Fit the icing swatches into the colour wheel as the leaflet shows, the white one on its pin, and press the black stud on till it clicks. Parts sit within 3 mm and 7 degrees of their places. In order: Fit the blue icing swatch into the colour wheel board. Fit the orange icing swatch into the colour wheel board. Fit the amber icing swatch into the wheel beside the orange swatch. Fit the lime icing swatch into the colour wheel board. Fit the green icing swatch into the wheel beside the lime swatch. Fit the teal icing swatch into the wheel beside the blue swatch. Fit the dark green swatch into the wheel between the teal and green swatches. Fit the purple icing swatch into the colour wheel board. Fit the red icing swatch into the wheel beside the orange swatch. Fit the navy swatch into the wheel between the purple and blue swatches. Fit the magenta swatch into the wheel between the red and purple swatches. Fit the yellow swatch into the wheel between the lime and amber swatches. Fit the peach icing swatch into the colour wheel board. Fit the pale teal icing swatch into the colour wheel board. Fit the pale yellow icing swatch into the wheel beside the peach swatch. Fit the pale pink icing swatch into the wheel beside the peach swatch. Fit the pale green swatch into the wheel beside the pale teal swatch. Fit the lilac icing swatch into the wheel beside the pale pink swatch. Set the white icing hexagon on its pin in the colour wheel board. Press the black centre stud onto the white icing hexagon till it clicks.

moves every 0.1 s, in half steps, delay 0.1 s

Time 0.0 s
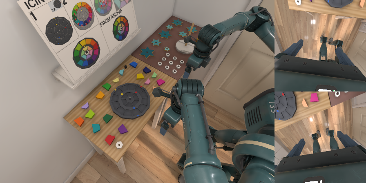C557 R568650377501600500569500573110e631604416 L536645312500600499568501573110e534578238

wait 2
L497498497500498500500
L492498492501496502500
L488496488501494502500
L485494485501492502500e510500483
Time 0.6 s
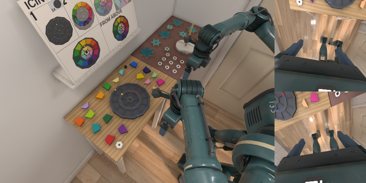C557 R568650377501600500569500573110e631604416 L535645311499600500567501574110e534579237

L480494480501490502500e514500476
L478492475502488504500e514504472
L476492471502488504500e514510468
L475492467503486503500e515514465
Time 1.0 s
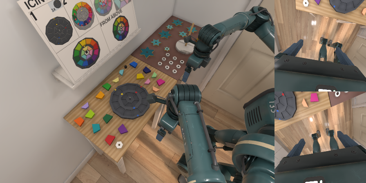C557 R568650377501600500569500573110e631604416 L531643306497600501561501580110e537580232

L476494465503484501500e517516460
L475494463504482500500e517520460
L477496462504484500500e517526460
L479500461504484498500e515532460
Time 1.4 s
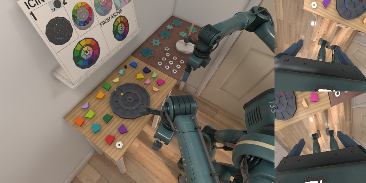C557 R568650377501600500569500573110e631603416 L525642299497600504550498586110e540584224

L481504462505484498500e514536463
L483506466505484498500e511540465
L487510471507486495500e507544471
L491514475506490493500e506546473
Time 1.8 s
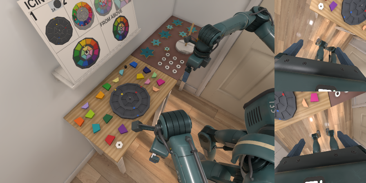C557 R568650377500600500569500573110e631603416 L522642291498600508540493591110e543592215

L494516481506492493500e502548479
L496518486506494493500e496552486
L497520493504496494500e490552493
L500520500503500492500e487548499
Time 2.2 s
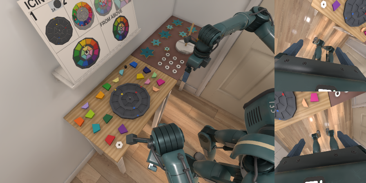C557 R568650377501600500569500573110e631604416 L520646287503599513534486593110e543603210

L503518507503502492500e481550506
L503518512502504495500e478548510
L503516516501506497500e474540516
L503512521499508498500e475534522
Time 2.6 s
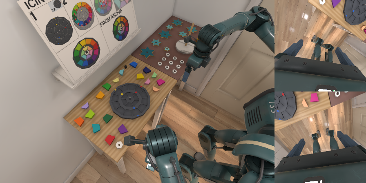C557 R568650377501600500569500573110e631603416 L521650289508598515535483592110e540614211

L503510523497510499500e472528526
L503508523497510499500e473524527
Re502498499 L503504523496510500500e475514528
L503502523495510502500e474508529
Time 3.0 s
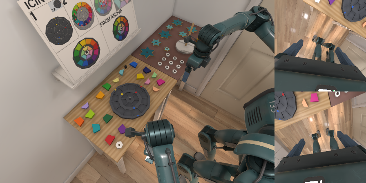C557 R568650377501600500569500573110e631603416 L522652294510599513542484590110e534620217

Re499498498 L503498523493510505500e474502531
L503498521493510505500e476500530
Re500502500 L499496518494510507500e481494526
L500496515492508506500e481492526
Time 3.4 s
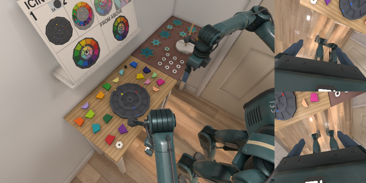C557 R568650377501600500569500573110e631603416 L522652299508599507549490587110e529621223

Re500502500 L499494512492506508500e486490522
L498496510494506507500e490490517
L500494509495506504500e491492515
L499494507495504504500e493488514
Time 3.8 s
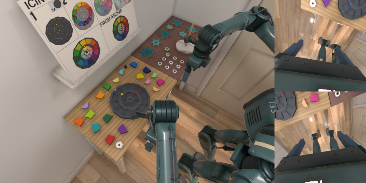C557 R568650377501600500569500573110e631603416 L522651301503600502553497584110e525619228

L498496505495504504500
L499496503497502503500
L499498503
hold
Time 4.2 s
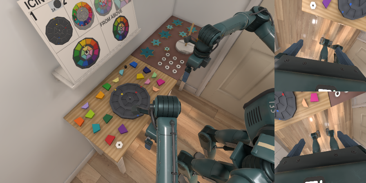C557 R568650377501600500569500573110e631603416 L521650302500600499555501583110e524617231

hold
hold
B504503501
B512508504
B522515508
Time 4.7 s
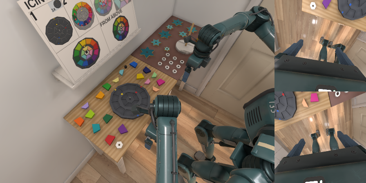C557 R568650377500600500568500573110e630603416 L521650302500600499555501583110e523617231

B532522511
B539527513
B545531515
B548534517
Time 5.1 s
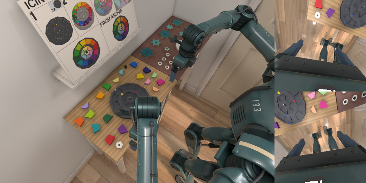C557 R550650377500600500566500575110e611603418 L506650301500600499553501585110e510617230

B549535518
B547534517
B545531516
B540528514
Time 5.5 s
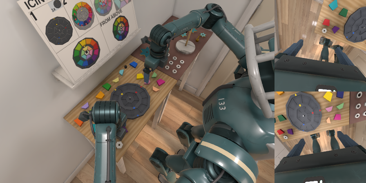C557 R520650375501600500562500578110e579603420 L480650297500600499548500588110e488617226

B533523511
B525517508
B515510505
hold
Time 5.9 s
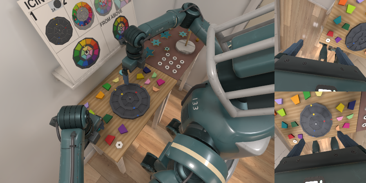C557 R499650373501600500559499581110e557603420 L462650294501600499545500589110e473617224

hold
hold
hold
hold
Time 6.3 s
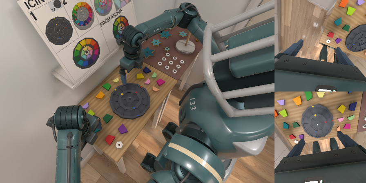C557 R498650373501600500559500581110e555603420 L461650294500600499545500589110e472617223

hold
hold
R500504500 L500504500
R500514500e500514500 L500514500e500514500
R500528500e500530500 L500528500e500530500
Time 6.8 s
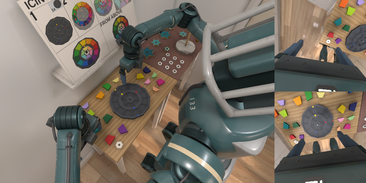C557 R498650373501600500559500581110e555603420 L461650294500600499545500590110e472617223

R500540500e500540500 L500540500e500540500
R500550500e500546500 L500550500e501544497
R500554500e500548500 L500554500e501546497
R500550500e500548500 L500550500e500546500
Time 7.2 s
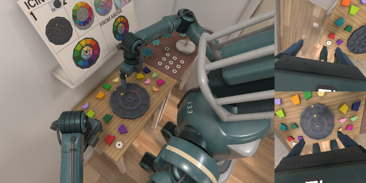C557 R498659373501600500559500581110e555612420 L461659294500600499545500590110e472625223

R500544500e500546500 L500546500e500546500
R500542500e500544500 L500542500e500544500
R500542500e500542500 L500542500e500544500
R500540500e500540500 L500540500e500542500
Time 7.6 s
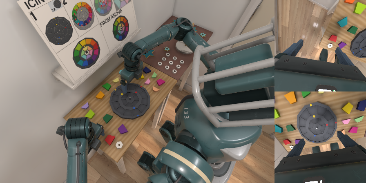C557 R498669373501600500559500581110e555622420 L461669294500600499545500590110e472635223

R500540500e500540500 L500540500e500540500
R500540500e500540500 L500540500e500540500
R500540500e500540500 L500540500e500540500
R500536500e500538500 L500536500e498538501
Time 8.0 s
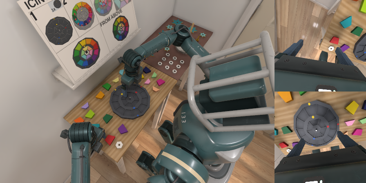C557 R498678373501600500559500581110e555631420 L461678294500600499545500590110e472644223

R500524500e501532497 L500524500e497534503
R500510500
hold
hold
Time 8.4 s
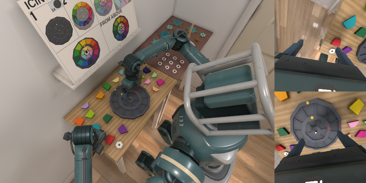C557 R498684373501600500559500581110e555637420 L461684294500600499545500589110e472651223

hold
hold
hold
Re496516502
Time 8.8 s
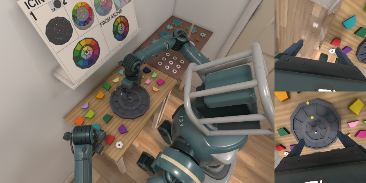C557 R498684373501600500559500581110e555637420 L461683294500600499545500589110e472651223

Re493536503
Re492536501
hold
hold
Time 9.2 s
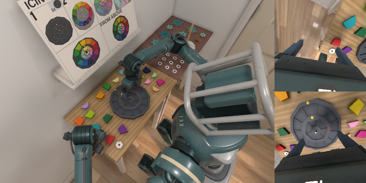C557 R498684373501600500559500581110e554642420 L461684294500600499545500590110e472651223

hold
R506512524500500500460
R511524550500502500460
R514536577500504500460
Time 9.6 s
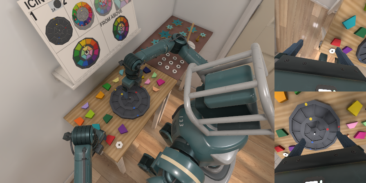C557 R499685377500600500559500581100e555643421 L461684294500600499545500590110e472651223

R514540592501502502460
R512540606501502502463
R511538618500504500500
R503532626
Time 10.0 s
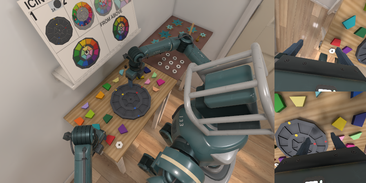C557 R502694398500600500561500579064e566649430 L461684294500600499545500590110e472651223

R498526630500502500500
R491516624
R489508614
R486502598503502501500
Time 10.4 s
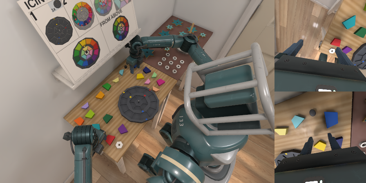C557 R501699425500600499562500578050e575652433 L461684294500600499545500590110e472651223

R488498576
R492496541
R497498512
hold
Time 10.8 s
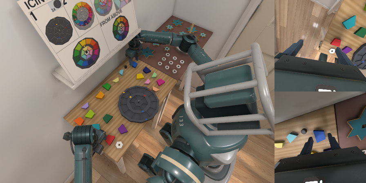C557 R500699438500600500563500578050e574652433 L461684294500600499545500590110e472651223

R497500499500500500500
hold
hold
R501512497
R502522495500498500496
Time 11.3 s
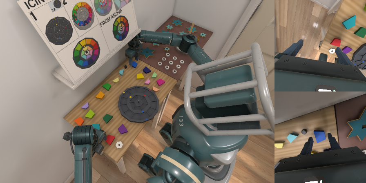C557 R500699438500600500563500578050e573652433 L461684294500600499545500590110e472651223

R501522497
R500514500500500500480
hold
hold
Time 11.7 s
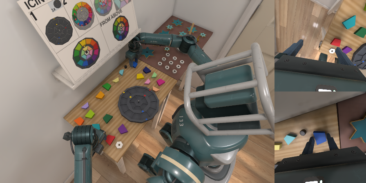C557 R500703438500600500562500578037e574654433 L461684294500600499545500590110e472651223

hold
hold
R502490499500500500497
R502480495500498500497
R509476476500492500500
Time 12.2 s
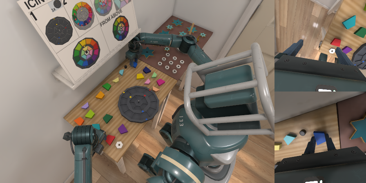C557 R500702438500600500562500578033e574654433 L461684294500600499545500590110e472651223

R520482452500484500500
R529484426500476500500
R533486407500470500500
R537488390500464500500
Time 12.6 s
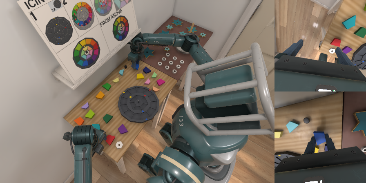C557 R504698428500600500553500585032e577652434 L461684294500600499545500590110e472651223

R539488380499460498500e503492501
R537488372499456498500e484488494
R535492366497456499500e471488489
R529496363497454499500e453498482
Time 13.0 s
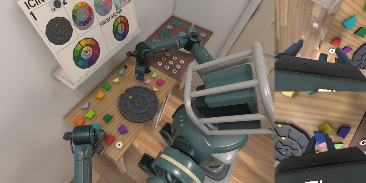C557 R512695402500600501526499597032e578651435 L461684294500600499545500590110e472651223

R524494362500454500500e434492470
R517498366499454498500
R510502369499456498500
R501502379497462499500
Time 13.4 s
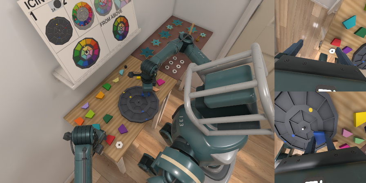C557 R517694373500600501492499600032e565649429 L461684294500600499545500590110e472651223

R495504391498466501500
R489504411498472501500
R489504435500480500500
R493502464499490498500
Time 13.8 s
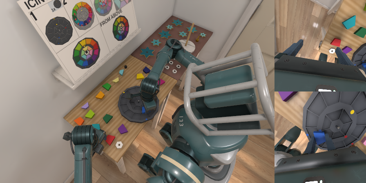C557 R516695350500600500466500594032e548649416 L461684294500600499545500590110e472651223

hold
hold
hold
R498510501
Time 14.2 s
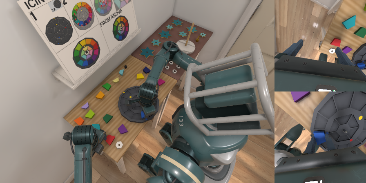C557 R515695345501600500462500593032e545649412 L461684294500600499545500589110e472651223

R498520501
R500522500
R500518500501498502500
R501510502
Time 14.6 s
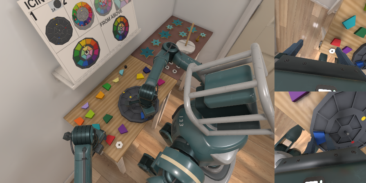C557 R514698345501600500462500593032e545650413 L461684294500600499545500590110e472651223

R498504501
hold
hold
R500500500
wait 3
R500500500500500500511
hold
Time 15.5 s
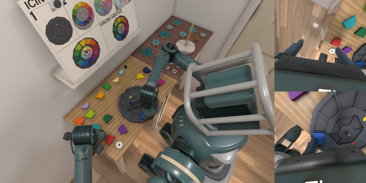C557 R515699345500600500461500592032e545651413 L461684294500600499545500590110e472651223

hold
hold
R500496500
R500486500
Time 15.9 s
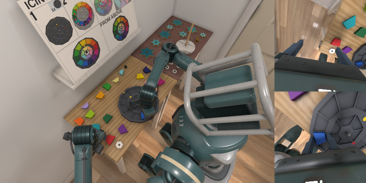C557 R515699345500600500461500592043e545651413 L461684294500600499545500590110e472651223

R504478509500504500500
R514474527500508500500
R524474549500512500500
R534474568500518500500
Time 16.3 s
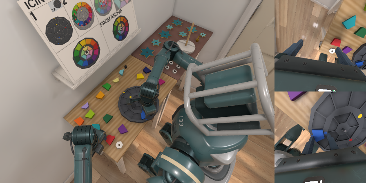C557 R516695348500600500464500593043e547649415 L461684294500600499545500590110e472651223

R543476586500524500500
R548478599500526500500
R555480609499528498500 L493504510500502500460
R558482616499530498500 L478510529500504500460
